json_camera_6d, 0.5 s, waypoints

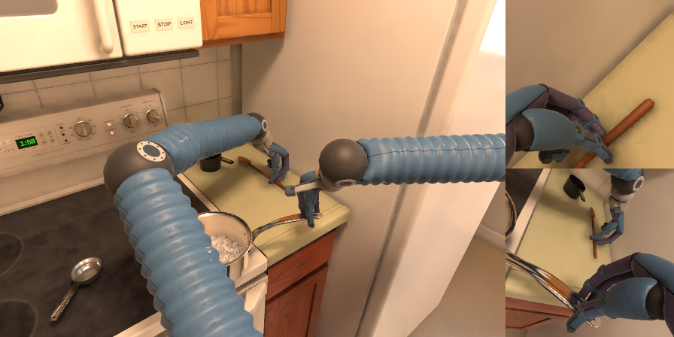R 138 119 778, 1 85 53, -15 -52 84, 20, tips 15 27 144, 23 62 142, 6 63 142, -10 61 138. L 75 37 1125, -6 86 50, -80 26 -55, 11, tips 15 -27 144, 24 -53 141, 6 -54 142, -9 -32 70. Camera 631, 1 -85 -53
{"right": {"position": [0.138, 0.119, 0.778], "rotation": [-0.989, 0.089, -0.117, -0.147, -0.519, 0.842], "gripper": 0.020, "thumb": [0.015, 0.027, 0.144], "index": [0.023, 0.062, 0.142], "middle": [0.006, 0.063, 0.142], "ring": [-0.010, 0.061, 0.138]}, "left": {"position": [0.075, 0.037, 1.125], "rotation": [0.603, 0.431, -0.671, -0.795, 0.258, -0.549], "gripper": 0.011, "thumb": [0.015, -0.027, 0.144], "index": [0.024, -0.053, 0.141], "middle": [0.006, -0.054, 0.142], "ring": [-0.009, -0.032, 0.070]}}

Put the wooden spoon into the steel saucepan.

{"right": {"position": [0.137, 0.118, 0.778], "rotation": [-0.989, 0.089, -0.117, -0.146, -0.520, 0.841], "gripper": 0.006, "thumb": [0.016, 0.043, 0.144], "index": [0.022, 0.053, 0.139], "middle": [0.006, 0.057, 0.139], "ring": [-0.010, 0.059, 0.137]}, "left": {"position": [0.072, 0.047, 1.129], "rotation": [0.603, 0.429, -0.672, -0.794, 0.248, -0.554], "gripper": 0.000, "thumb": [0.017, -0.062, 0.140], "index": [0.021, -0.042, 0.137], "middle": [0.005, -0.040, 0.135], "ring": [-0.009, -0.032, 0.064]}}
